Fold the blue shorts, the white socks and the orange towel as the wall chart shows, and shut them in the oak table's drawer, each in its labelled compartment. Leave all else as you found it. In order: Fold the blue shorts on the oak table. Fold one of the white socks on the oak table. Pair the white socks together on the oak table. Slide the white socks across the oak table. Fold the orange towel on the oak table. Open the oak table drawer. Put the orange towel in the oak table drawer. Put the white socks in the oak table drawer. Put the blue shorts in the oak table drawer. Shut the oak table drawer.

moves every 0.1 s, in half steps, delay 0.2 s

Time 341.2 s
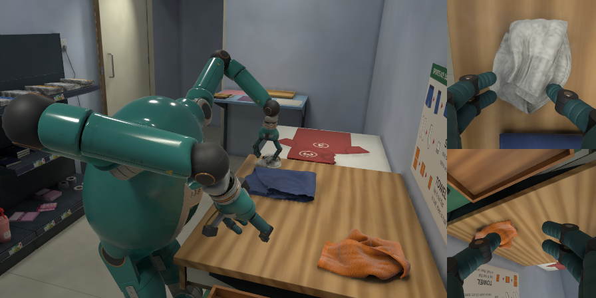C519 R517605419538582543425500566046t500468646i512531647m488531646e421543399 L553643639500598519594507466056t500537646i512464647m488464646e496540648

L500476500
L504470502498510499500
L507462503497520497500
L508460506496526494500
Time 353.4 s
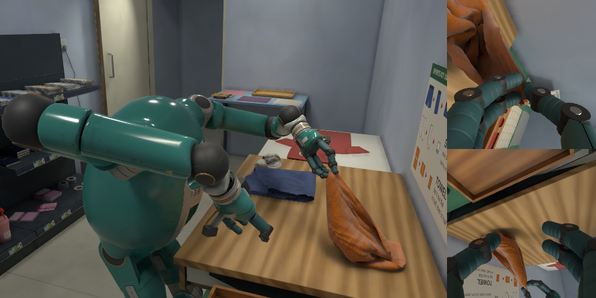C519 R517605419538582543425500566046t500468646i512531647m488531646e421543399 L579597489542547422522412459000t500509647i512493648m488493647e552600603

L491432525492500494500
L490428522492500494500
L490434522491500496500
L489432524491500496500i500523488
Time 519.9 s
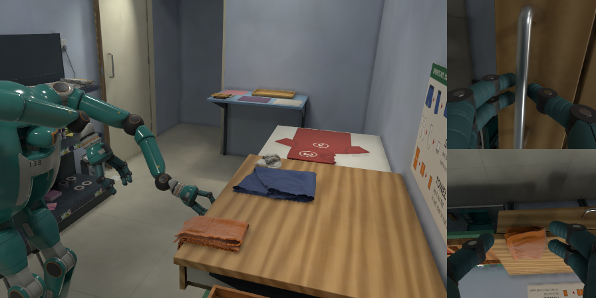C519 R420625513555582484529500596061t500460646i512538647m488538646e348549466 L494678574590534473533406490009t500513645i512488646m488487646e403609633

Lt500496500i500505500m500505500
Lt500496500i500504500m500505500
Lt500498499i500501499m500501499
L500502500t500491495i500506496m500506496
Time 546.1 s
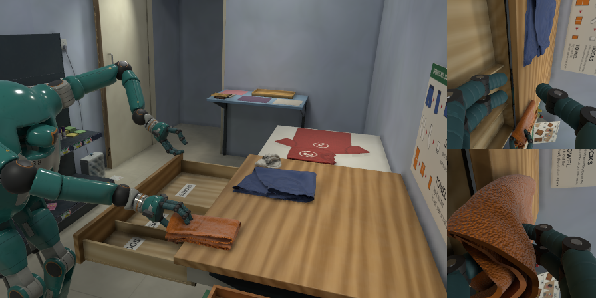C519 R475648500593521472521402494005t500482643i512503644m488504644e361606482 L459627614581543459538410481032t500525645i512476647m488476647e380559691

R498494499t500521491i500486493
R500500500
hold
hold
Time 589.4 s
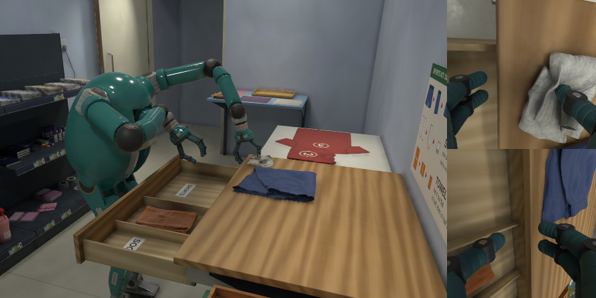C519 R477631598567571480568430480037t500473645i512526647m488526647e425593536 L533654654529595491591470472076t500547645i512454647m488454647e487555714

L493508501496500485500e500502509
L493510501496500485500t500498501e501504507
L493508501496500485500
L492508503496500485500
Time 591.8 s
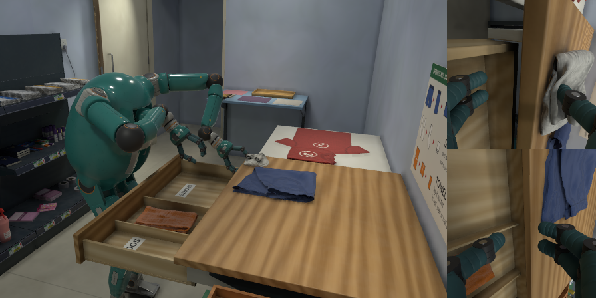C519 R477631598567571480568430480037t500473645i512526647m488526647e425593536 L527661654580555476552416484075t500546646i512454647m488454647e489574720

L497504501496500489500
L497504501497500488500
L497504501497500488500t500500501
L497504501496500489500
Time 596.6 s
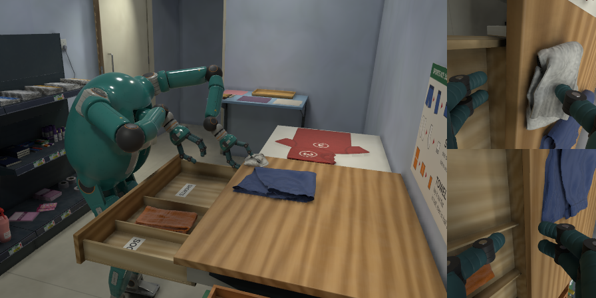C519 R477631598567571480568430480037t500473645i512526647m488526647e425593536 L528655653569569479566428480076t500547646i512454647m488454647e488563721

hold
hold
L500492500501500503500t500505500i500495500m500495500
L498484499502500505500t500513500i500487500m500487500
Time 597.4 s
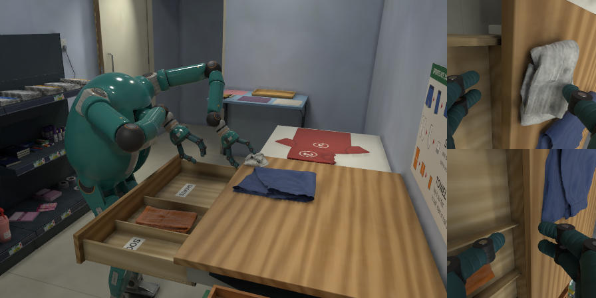C519 R477631598568571480568430480037t500473645i512526647m488526647e425593536 L528652653564574481571433479100t500559646i512442647m488442647e487558721

L501480498503500508500t500503499
L501480498503500508500t500502499i500499500e492472494
L508480497503500512500e491470491
L513482495505500518500e491470485
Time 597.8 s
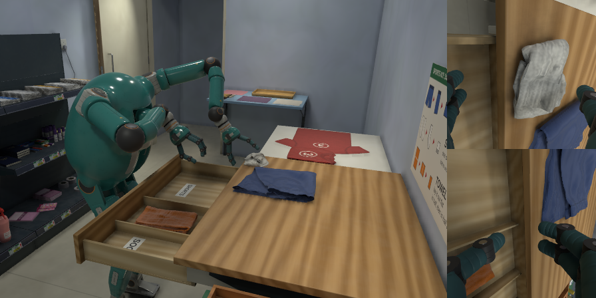C519 R477631598567571480568430480037t500473645i512526647m488526647e425593536 L528648653560578482575437477126t500573646i512428646m488429647e485553721

L514484493506500520500
L515482491506500520500
L515480491505500518500
L515484491504500520500
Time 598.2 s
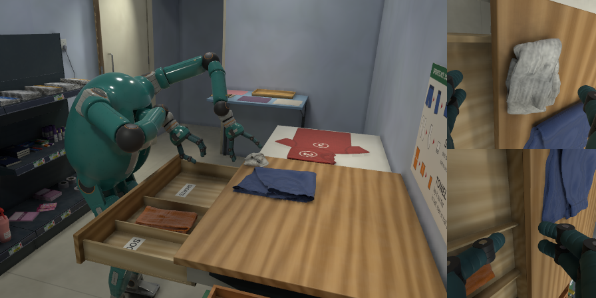C519 R477631598567571480568430480037t500473645i512526647m488526647e425593536 L530645653552584484580446476126t500573645i512428646m488428647e484548718

L517484492506500520500
L516484494506500520500
L514484493506500520500
L515482491506500520500
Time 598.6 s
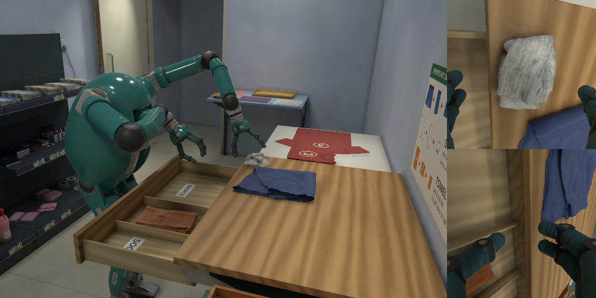C519 R477631598567571480568430480037t500473645i512526647m488526647e425593536 L533641651538592489588460474126t500573645i512428646m488428647e483546715

L517482492506500520500
L516484494506500520500
L516484494507500519500
L517484492507500519500
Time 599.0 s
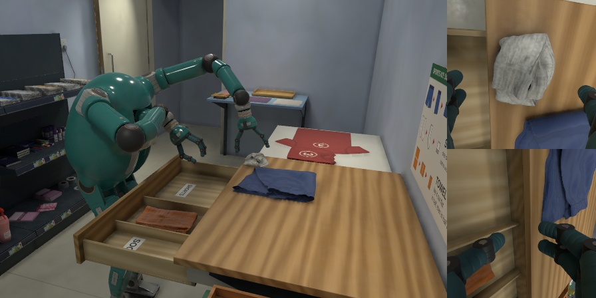C519 R477631598567571480568430480037t500473645i512526647m488526647e425593536 L536637650523597493593476473126t500573645i512428646m488428647e485550712

L517484492507502519500
L514486493505500518500
L509490495503500512500
hold
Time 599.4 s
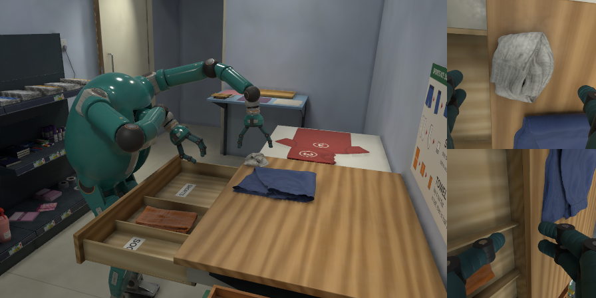C519 R477631598567571480568430480037t500473645i512526647m488526647e425593536 L539634648509600498595491471126t500573645i512428646m488428647e487556705

hold
hold
L502514501499500497500e498498499
L502528501
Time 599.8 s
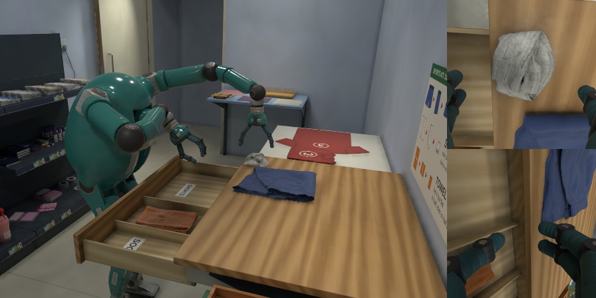C519 R477631598567571480568430480037t500473645i512526647m488526647e425593536 L540633648503600499596497471126t500573645i512428647m488428647e487558701

L502534501500500496500
L501536503500500496500
L501532503498500495500
L502532501
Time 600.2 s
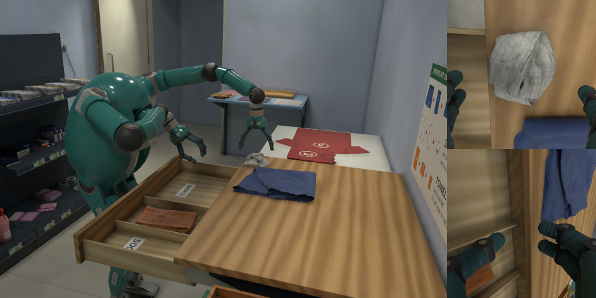C519 R477631598567571480568430480037t500473645i512526647m488526647e425593536 L540637648505600499596495471126t500573645i512428647m488428647e487559701

L502534501499500497500
L502534501499500497500
L501532503498500495500
L502532501e502508501
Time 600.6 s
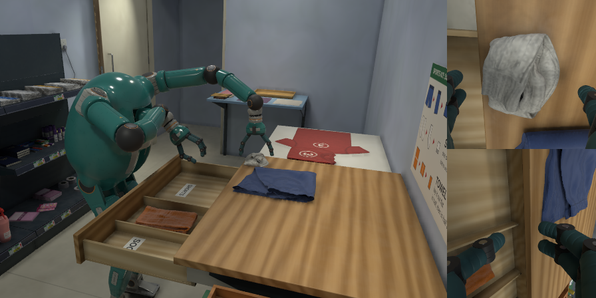C519 R477631598567571480568430480037t500473645i512526647m488526647e425593536 L541644648507600498595492471126t500573645i512428647m488428647e488563702

L502524501
L500516500
L502508501
L500510500
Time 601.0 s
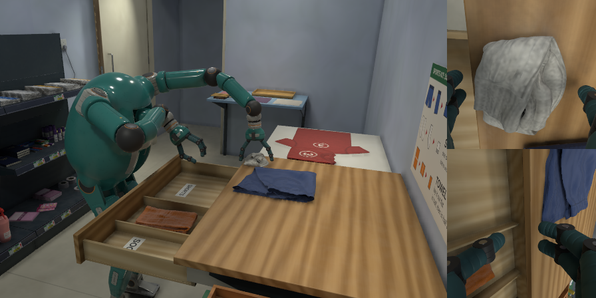C519 R477631598567571480568430480037t500473645i512526647m488526647e425593536 L541651648510599497595490471126t500573645i512428646m488428647e488565702

L500510500
L500510500
L495506502
L489502504
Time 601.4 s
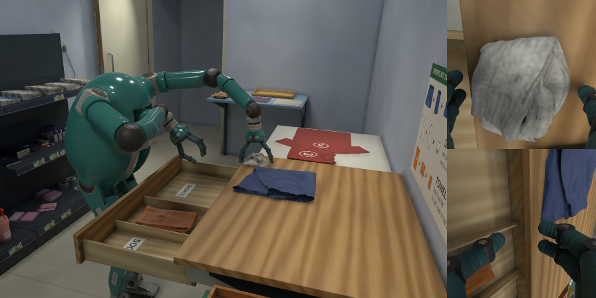C519 R477631598568571480568430480037t500473645i512526647m488526647e425593536 L541653648510599497595490471126t500573645i512428647m488428647e489566702

L487500505
L488500503
L488500503
L489500504
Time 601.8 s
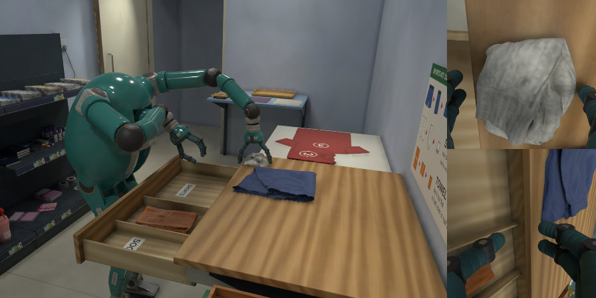C519 R477631598568571480568430480037t500473645i512526647m488526647e425593536 L539654649510599497595490471126t500573645i512428646m488428647e489566704

L489500504
L488500503
L488500503
L487500505
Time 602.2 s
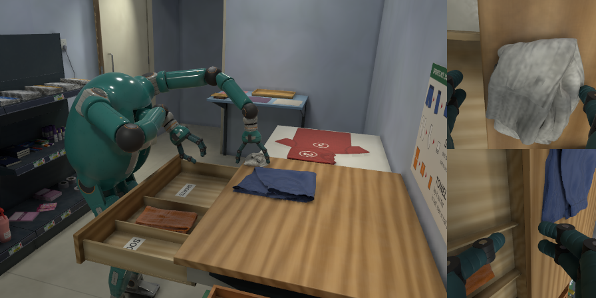C519 R477631598567571480568430480037t500473645i512526647m488526647e425593536 L537654650510599497595490471126t500573645i512428646m488428647e488564706

L487500505e498486504
L488500503
L488500503
L488500503
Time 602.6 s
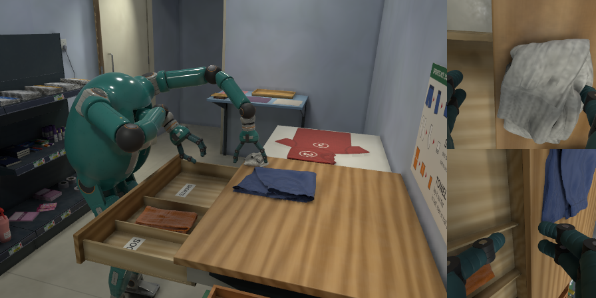C519 R477631598567571480568430480037t500473645i512526647m488526647e425593536 L534654651510599497595490471126t500573645i512428647m488428647e488562707

L488500503
L488500503
L488500503
L489500504
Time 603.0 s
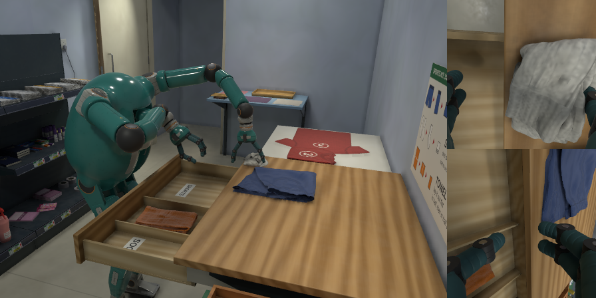C519 R477631598567571480568430480037t500473645i512526647m488526647e425593536 L531654651510599497595489471126t500574645i512428647m488428647e488560708

hold
L497500501
hold
hold
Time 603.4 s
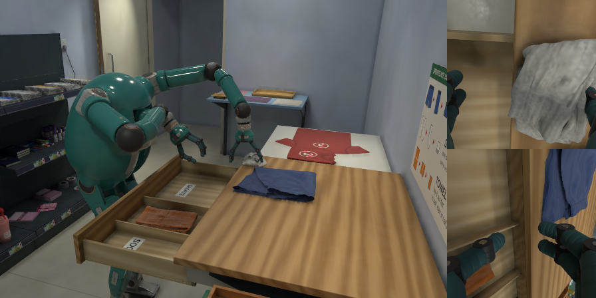C519 R477631598567571480568430480037t500473645i512526647m488526647e425593536 L529654652510599497595489471126t500574645i512428647m488428647e488559710

hold
L503502499
L503506499
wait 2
Lt500499501
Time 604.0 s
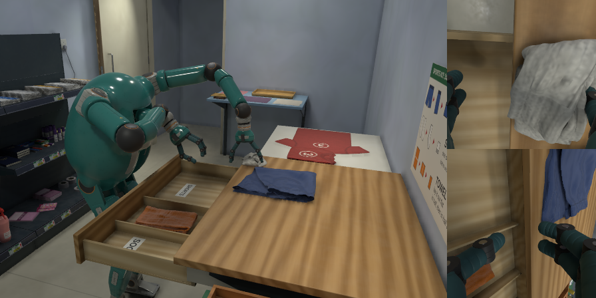C519 R477631598567571480568430480037t500473645i512526647m488526647e425593536 L530654652510599497595490471126t500574645i512428646m488428647e488560709

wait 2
L497504501
hold
L492504503
L489504504t500498500
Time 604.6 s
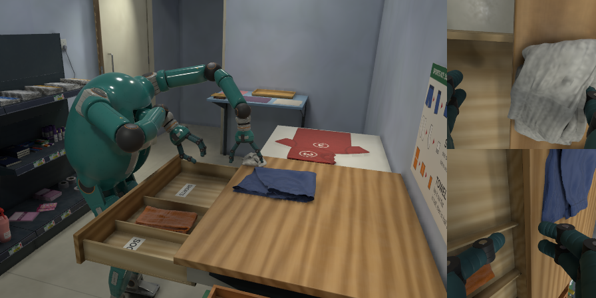C519 R477631598567571480568430480037t500473645i512526647m488526647e425593536 L529654652510599497595489471126t500574645i512428647m488428647e488560710

L488504503t500497501
L487502505
L487502505t500496501
L489502506
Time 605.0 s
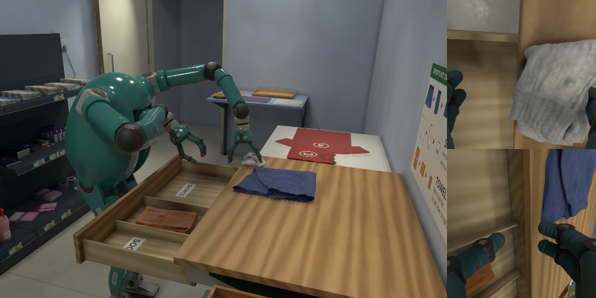C519 R477631598567571480568430480037t500473645i512526647m488526647e425593536 L528655652511599497595489471126t500575645i512428646m488428647e488559710

L492502503t500496501
hold
hold
Lt500497502
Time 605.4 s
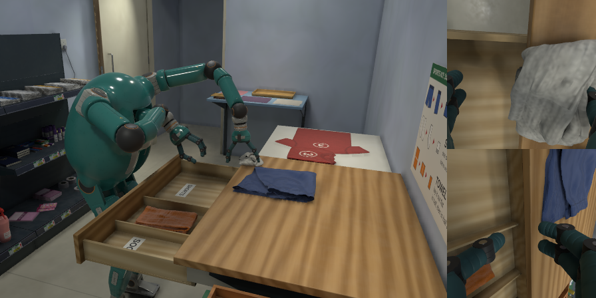C519 R477631598567571480568430480037t500473645i512526647m488526647e425593536 L526654653511599497595489471126t500574645i512428646m488428647e487558712

hold
L495504502
L492504503
L492504503
L490504502t500496501
L489504504
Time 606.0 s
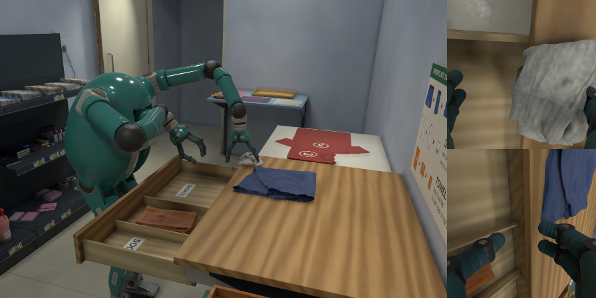C519 R477631598567571480568430480037t500473645i512526647m488526647e425593536 L525654653511599497595489471126t500574646i512428647m488428647e487557712

L489502504t500495501e499496497
L490502502e497494497
L490502502
L495500502
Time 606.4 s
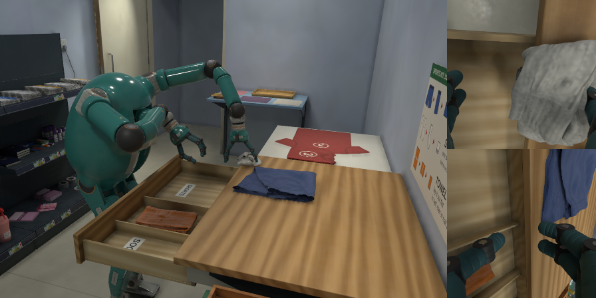C519 R477631598567571480568430480037t500473645i512526647m488526647e425593536 L523654654511599497595488471126t500574645i512428647m488428647e487556713

L500496500
R500500500 L503492499t500498501
L504490500
L505486498t500502500
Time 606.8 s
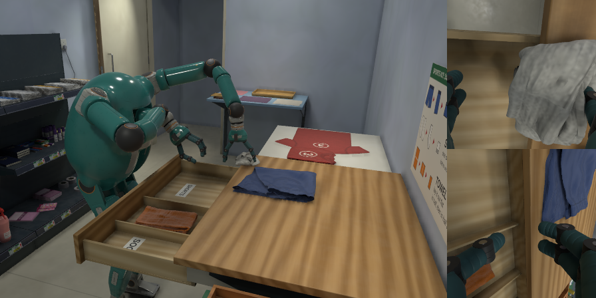C519 R476631598567571480568430480037t500473645i512526647m488526647e425593536 L522654654511599497595489471126t500572646i512428647m488428647e486555713

L505484498t500503499
L507484499
L507484499
L505484498
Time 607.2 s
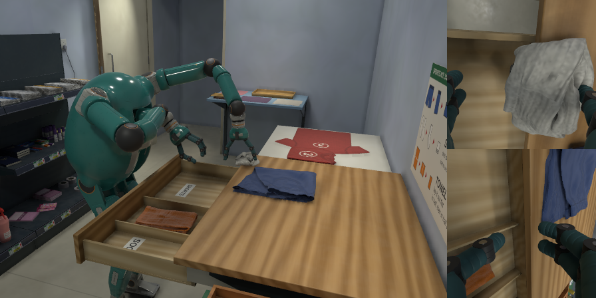C519 R476631598568571480568430480037t500473645i512526647m488526647e425593536 L523652654510599497595489471126t500571646i512428647m488428647e486555713

L505484498
hold
hold
hold
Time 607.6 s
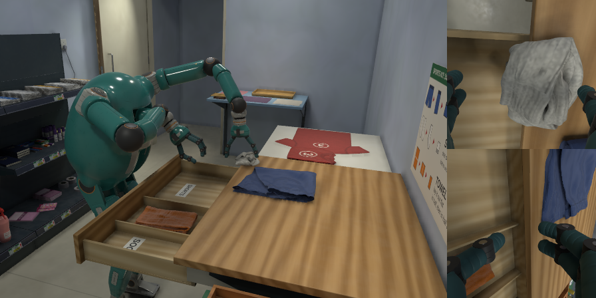C519 R477631598568571480568430480037t500473645i512526647m488526647e425593536 L524648653510599497595490471126t500573645i512428647m488428647e486554713

L502496501499498493500t500495500i500504500m500504500
L503492499497498488500t500487500i500512500m500512500
L500490500494500484500t500488500i500512500m500512500e491472505
L500494500494500484500t500491500i500511500m500511500e491474505
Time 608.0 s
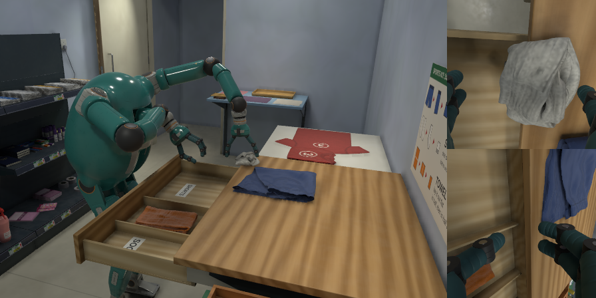C519 R477631598567571480568430480037t500473645i512526647m488526647e425593536 L525647653512599497595488472125t500572646i512429647m488429647e486553714

L500492500496500485500t500495500i500511500m500511500
L502490501496500485500t500495500i500511500m500511500
L502492501496500485500t500495500i500504500m500504500
L500494500496500485500t500493500i500504500m500503500
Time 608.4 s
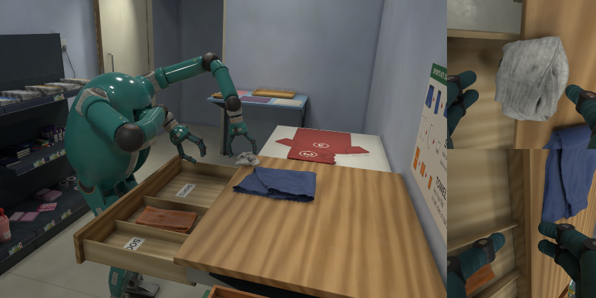C519 R476631598567571480568430480037t500473645i512526647m488526647e425593536 L525645653523597493593476472097t500558646i512444647m488445647e484548715

L497498501495500482500t500502500m500503500e496492509
L499504502494500480500t500493501i500511500m500511500e502506516
L499508502494500480500t500497500i500501500m500501500
L498510504494500480500t500493500i500503500m500503500
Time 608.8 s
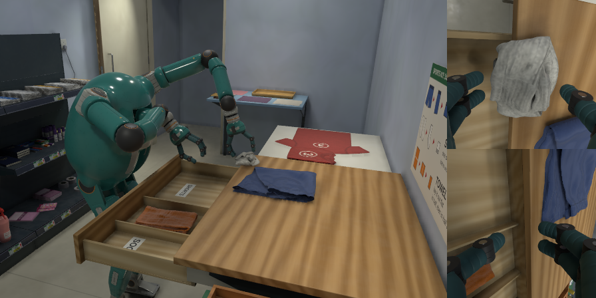C519 R476631598568571480568430480037t500473645i512526647m488526647e425593536 L526644653535593490589464473085t500553646i512451647m488451647e483545716

L497506501494500480500t500499499i500496500m500496500
L497508501494500480500
L497508501494500480500
L499506502495500478500
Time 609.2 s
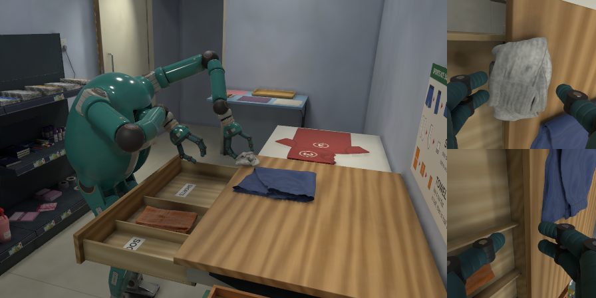C519 R477631598568571480568430480037t500473645i512526647m488526647e425593536 L526645654547587486583451475076t500548646i512455647m488455647e483546719

L499508502495500478500
L500508500492500479500
L499508502494500480500
L499506502494500480500
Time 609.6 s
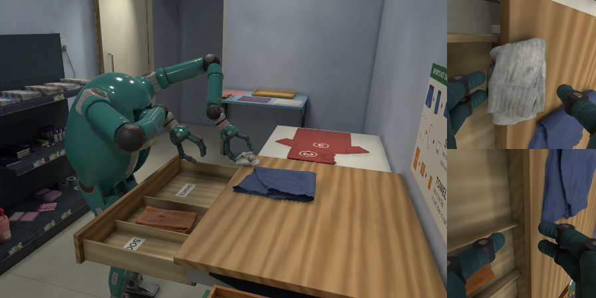C519 R477631598567571480568430480037t500473645i512526647m488526647e425593536 L525646654562577482573436478079t500549645i512452647m488453647e485551720

L500504500
L500502500500500496500
hold
L500502500500500500500
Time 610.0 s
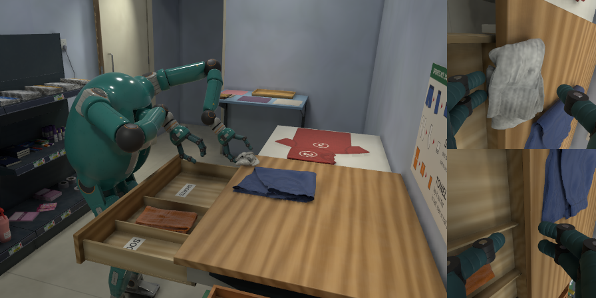C519 R477631598567571480568430480037t500473645i512526647m488526647e425593536 L525648654571567479565426481079t500549645i512452647m488453647e486557722

hold
hold
L499504502498500495500
L499510502497500488500
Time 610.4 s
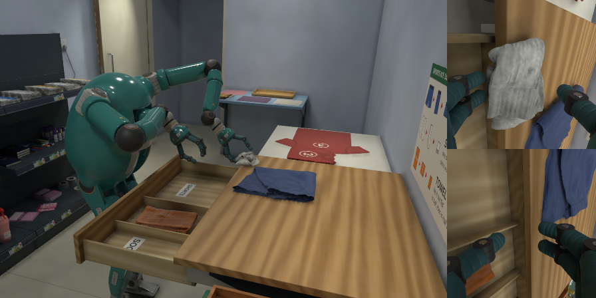C519 R476631598567571480568430480037t500473645i512526647m488526647e425593536 L525648653571567479564426481079t500549645i512452647m488453647e486557721

L497514501498500486500
L497512501497500488500
L497512501495500487500
L497514501495500487500
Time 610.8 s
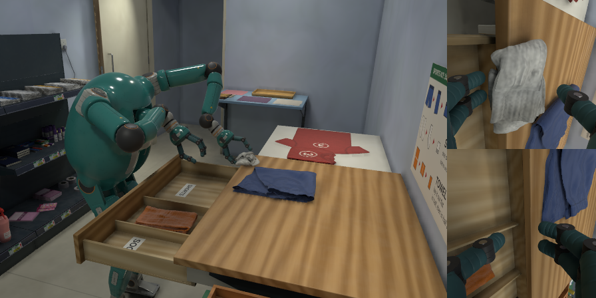C519 R476631598567571480568430480037t500473645i512526647m488526647e425593536 L525649654575563478560422482079t500549645i512452647m488453647e487561721

L497514501497500488500
L499514502497500488500
L499516502496500489500
L500516500496500489500
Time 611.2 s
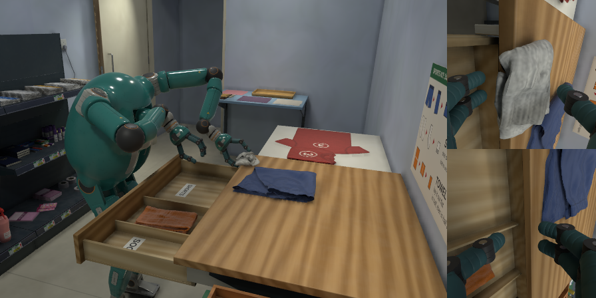C519 R476631598567571480568430480037t500473645i512526647m488526647e425593536 L525651654580555476552416485079t500549645i512452647m488453647e488567720

L500516500498500490500
L500514500498500490500
L499512502499500493500
L500512500
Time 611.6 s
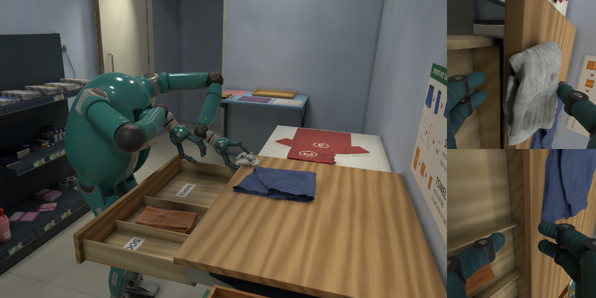C519 R477631598567571480568430480037t500473645i512526647m488526647e425593536 L525655654585547475545412487079t500549645i512452647m488453647e489573719

L500510500e500506491
L500510500e500504491
L500508500
L500512500500500500500
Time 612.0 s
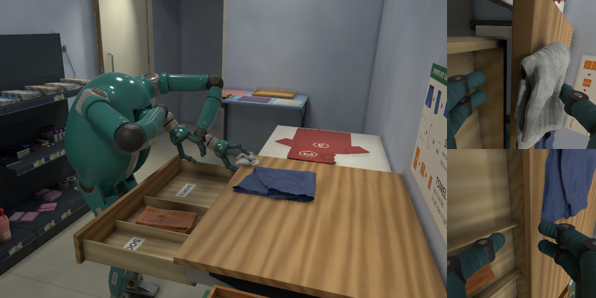C519 R477631598567571480568430480037t500473645i512526647m488526647e425593536 L525657654586544474542410487079t500549645i512452647m488453647e489576718

L500510500499500497500
L500510500
L500510500
L500510500
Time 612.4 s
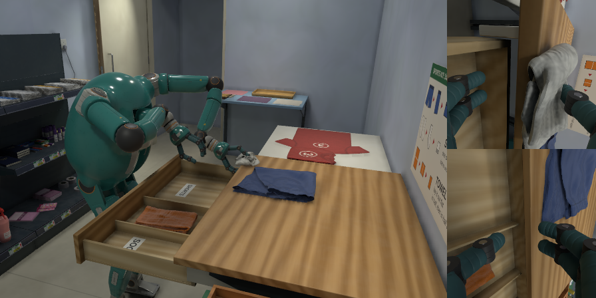C519 R476631598567571480568430480037t500473645i512526647m488526647e425593536 L525659654587543474541410488079t500549645i512452647m488453647e490577717

L500512500
L500510500
L500506500
L500504500500500500500
